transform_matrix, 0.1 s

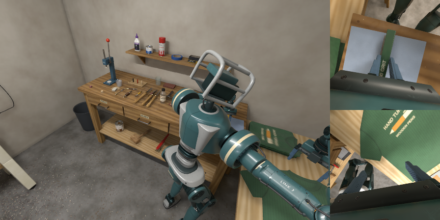R 269 -399 259, 0 0 -100, 0 -100 0, 110. L 422 117 55, -23 -32 -92, -61 78 -12, 23. Base. Camera -484 -427 836, 42 69 -59, 87 -49 5
right matrix: 1.000 0.000 0.000 0.269 0.000 -1.000 -0.001 -0.399 0.000 0.001 -1.000 0.259; gripper: 0.110
left matrix: -0.756 -0.614 -0.227 0.422 -0.535 0.780 -0.325 0.117 0.376 -0.124 -0.918 0.055; gripper: 0.023
base: 0.000 0.000 0.000

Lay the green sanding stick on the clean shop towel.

right matrix: 1.000 0.000 0.000 0.269 0.000 -1.000 -0.001 -0.398 0.000 0.001 -1.000 0.259
left matrix: -0.757 -0.615 -0.221 0.428 -0.536 0.778 -0.329 0.112 0.374 -0.130 -0.918 0.039; gripper: 0.000
